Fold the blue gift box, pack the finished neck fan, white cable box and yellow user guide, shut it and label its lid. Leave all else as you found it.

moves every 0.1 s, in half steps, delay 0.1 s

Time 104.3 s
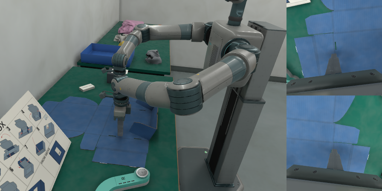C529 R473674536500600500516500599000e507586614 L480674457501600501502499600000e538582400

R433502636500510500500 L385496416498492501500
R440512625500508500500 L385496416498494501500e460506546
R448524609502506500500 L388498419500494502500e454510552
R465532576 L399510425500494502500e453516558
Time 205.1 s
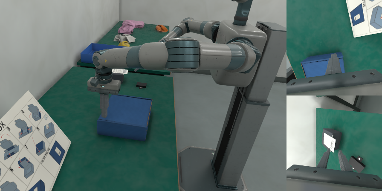C529 R492654622426562476565576498035e596586699 L466646457500600500401500514000e533554410

R470520500
R452530500
R444532499
R448526500
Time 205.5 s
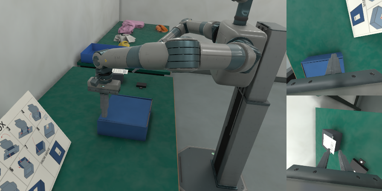C529 R486658622426562476565576499035e591588697 L466646457500600500401500514000e533554410

R460520499e462506485
R476512499
R488502499
R494488501
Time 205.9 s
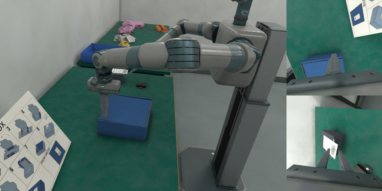C529 R481661622426562476565576498035e587589695 L466646457500600500401500514000e533554410

R496474500
R498474500
R500482500
hold
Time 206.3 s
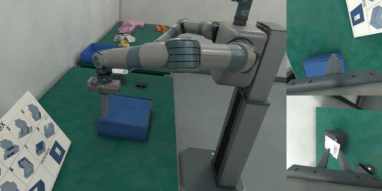C529 R480658622426562476565576499035e586588695 L466646457500600500401500514000e533554410

R502496500500500502464
hold
R494494501
hold
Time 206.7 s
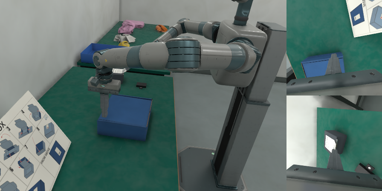C529 R480656622425561476563577498000e587587696 L467646457500600500401500514000e533554410

hold
L500498500
hold
hold
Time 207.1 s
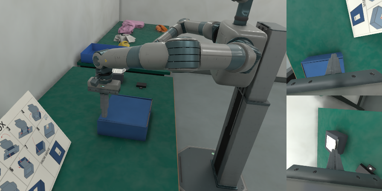C529 R480656622424561476563578499000e587588696 L466646457500600500401500514000e533554410

R506480499
R512448497
R521402494
R530372484e515438510
R527386443500500498500e478450495
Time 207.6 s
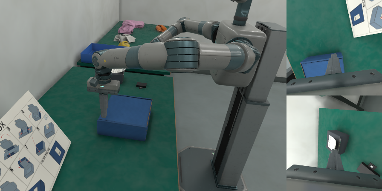C529 R481648622425562476564577498000e589582697 L466646457500600500401500514000e533554410

R521424394500502496500e423474468
R512464352501502494500e378496445
R508484336501504494500e352512422
R509490330500504496500e344518404
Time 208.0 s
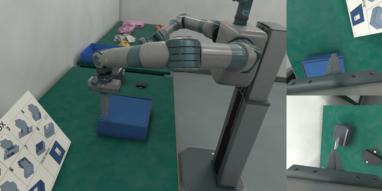C529 R484636606426563476565576498000e576579691 L466646457500600500401500514000e533554410

R513492328500506496500e342518392
R515490327498504496500e344512374
R515490327498504496500e350512361
R513488326498504496500e358506346
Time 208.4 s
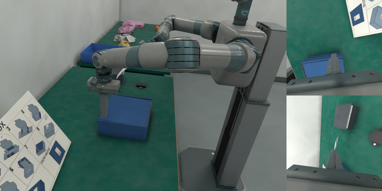C529 R485635580427565478567574496000e552581673 L466646457500600500401500514000e533554410

R515488329500504496500
R515488329500506496500
R517486329499506494500
R517486329e412500316
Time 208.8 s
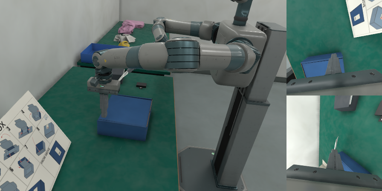C529 R487634553429567480569572495000e532583647 L466646457500600500401500514000e533554410

R517484331499504494500
R517484331498504496500
R517484331498504496500
R517486329498504496500
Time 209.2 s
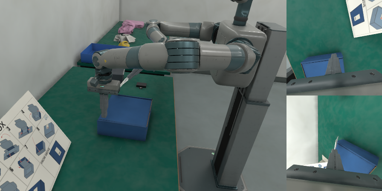C529 R489632527430569482571570492000e522582619 L466646457500600500401500514000e533554410

R516488335498504496500
R515498357498504496500
R514510389
R508510431
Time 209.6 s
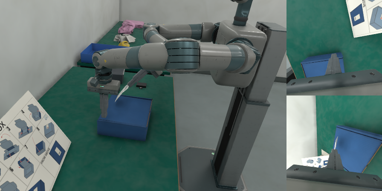C529 R491631502432571483573568490000e519583594 L466646457500600500401500514000e533554410

hold
hold
R502500498
hold
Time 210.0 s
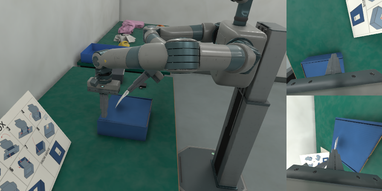C529 R491632495432571483573567490000e520583589 L466646457500600500401500514000e533554410

hold
R510516499500500498500
R516536498 L503498504
R527556495 L511500524
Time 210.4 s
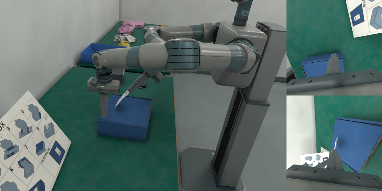C529 R492634495432572483573567490000e520585589 L466646457500600500401500514000e533554410

R535564496500502500500 L520504549
R539562495 L531508580e474494535
R539560497 L540512606e466490546
R534556498 L546514622
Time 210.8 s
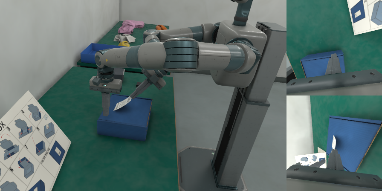C529 R496643494432572484574567490000e521591586 L469647464500600500401500514000e531553413

R532554498 L549514631500498500500
R526546499 L551518629
R520536498 L548524623e457502569
R514522500 L537538593e462512560
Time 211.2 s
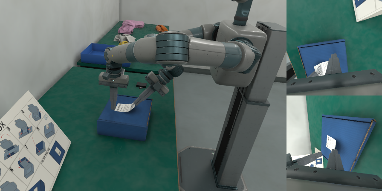C529 R500652494432572484573567489000e522597585 L476650484500600499401500514000e524552423

L527550564
L514552532
R506504501500500498514 L508546515
L503530504
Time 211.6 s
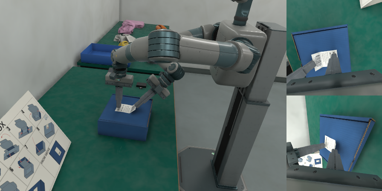C529 R501653494431571484573568490000e522598584 L480658494500600499401500514000e520555429

hold
L504514502
hold
hold
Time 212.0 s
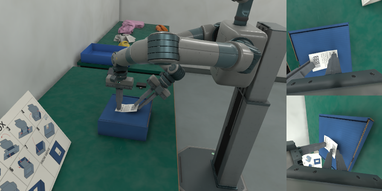C529 R502654493432572484573567490014e522598584 L479659494499600500401499513000e520555429

hold
hold
R500498504
R498498504
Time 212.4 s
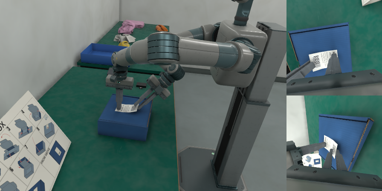C529 R502654493432572484573567490014e522598584 L479659494499600500401499513000e520555429

hold
hold
hold
hold
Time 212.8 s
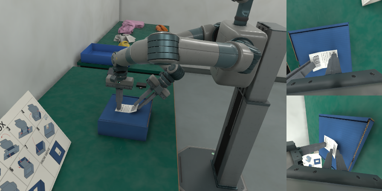C529 R502654493432572484573567490014e522598585 L479659494499600500401499513000e520555429

R508498501
R522494501500500500540
R550484500500500498540e498484486
R571472509499500494540e494456481
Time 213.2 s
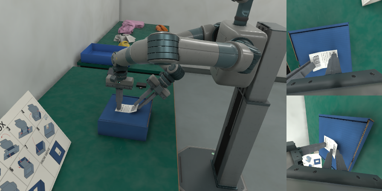C529 R503654494432572484573567490032e522598584 L479659494499600500401499513000e520555429

R580464538498500484514e488448517
R570458571497500475500e487456561 L506512503
R558456600496500467500e487466605 L514510502
R551454615494500463500 L528508499
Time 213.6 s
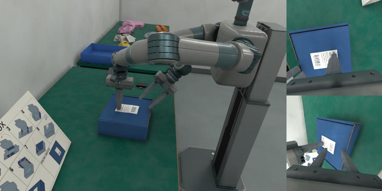C529 R514648499438577483578561489060e521591590 L480659494499600500401499513000e520555429

R548452619495500461500 L549506496
R548452617495500461500 L569506492
R546456604496500465500 L580504490
R538464585497500471500 L582504488e515494478
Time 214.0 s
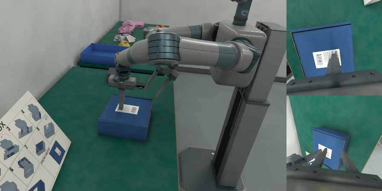C529 R521642517455587480589544488060e521587610 L485659494499600500401499513000e523554425

R526476555 L578504489
L576504489
L563506492
R503496504 L551502492e508520481
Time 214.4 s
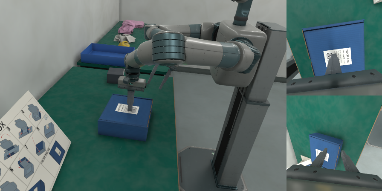C529 R525638526463591479593535487060e522586618 L496659492499600500401499514000e525553421

L533482492e511518477
L515454490500500498540
L495422471500500498540
L482402445500500498540
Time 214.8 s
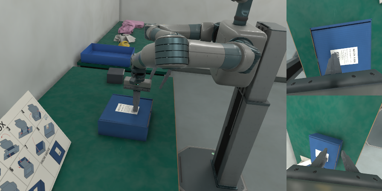C529 R525638526464591480593534487060e522586618 L501656490499600500401499514028e528553416

L472404414498500500520
L465416391
L461428376e571488426
L461436372e569494434
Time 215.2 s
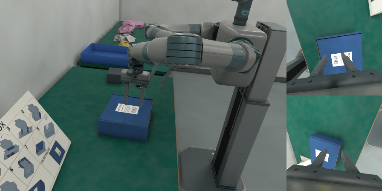C529 R525638526464591480593535487060e522586618 L497642477500600500401500514060e538550405

L466444385e559494447
L473454408
L483470442
L492482469
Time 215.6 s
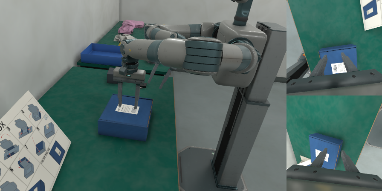C529 R525638526464591480593535487060e522586619 L491634460500600500401500514060e547549397

L497492490500500500500
hold
hold
hold
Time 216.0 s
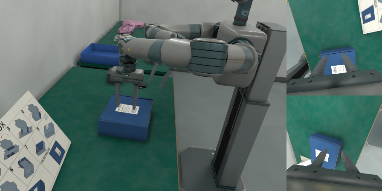C529 R525638526464591480593534487060e522586619 L490632457500600500401500514060e548549397

hold
hold
R504500500
L504498502
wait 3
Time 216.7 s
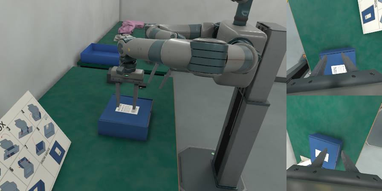C529 R525638526464591480593535487060e522586618 L490633458500600500401500514060e548549397

hold
hold
hold
hold
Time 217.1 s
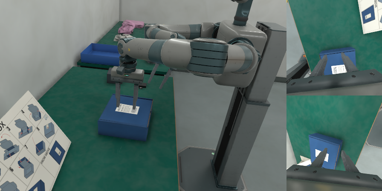C529 R525638526464591480593534487060e522586618 L490633458500600500401500514060e548549397

hold
hold
hold
hold
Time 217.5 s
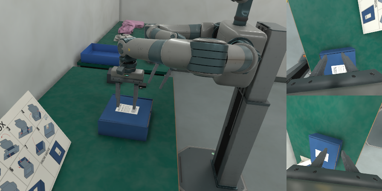C529 R525638526464591480593534487060e522586618 L490633458500600500401500514060e548549397

done
